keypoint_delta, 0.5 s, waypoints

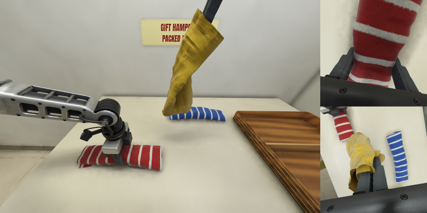R 97 3 312, -25 95 18, 7 -17 98, 2. L -143 393 231, 0 100 0, 3 0 100, 60. Base. Head 0 36. Camera 423, 0 58 81, 100 0 0

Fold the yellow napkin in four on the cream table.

R500500500500499504500501496 L501500526500500490500500509 B500500500 E500501
